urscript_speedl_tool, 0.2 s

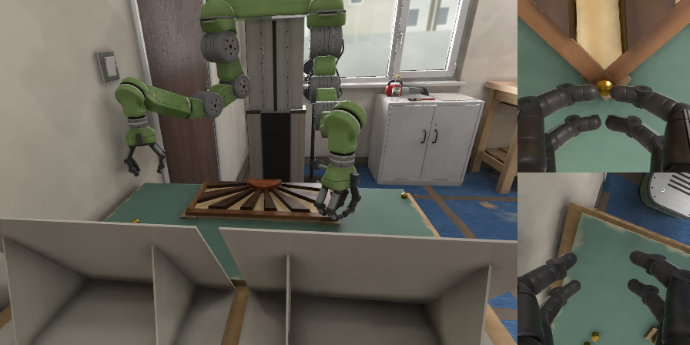R -392 377 904, 1 100 0, 97 -1 24, 58, tips 18 -37 146, 18 37 147, -18 36 146, -18 -37 147. L 190 424 649, 0 100 -1, 80 1 60, 10, tips 18 13 130, 18 -13 130, -18 -10 130, -18 10 130. Base. Camera 472, -2 41 91, 100 4 0

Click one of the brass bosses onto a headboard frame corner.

speedl(in_tool([-0.002, -0.001, 0.001, 0.00, 0.00, 0.00]), a=5) # right
rq_move(137) # right
set_thumb([0.000, 0.000, 0.000]) # right
set_index([0.000, 0.000, 0.000]) # right
set_middle([0.000, 0.000, 0.000]) # right
set_ring([0.000, 0.000, 0.000]) # right
speedl(in_tool([-0.001, -0.001, 0.001, 0.00, 0.00, 0.00]), a=5) # left
rq_move(255) # left
set_thumb([0.000, -0.006, 0.000]) # left
set_index([0.000, 0.000, 0.000]) # left
set_middle([0.000, 0.007, 0.000]) # left
set_ring([0.000, -0.007, 0.000]) # left
set_base([0.000, 0.000, 0.00])
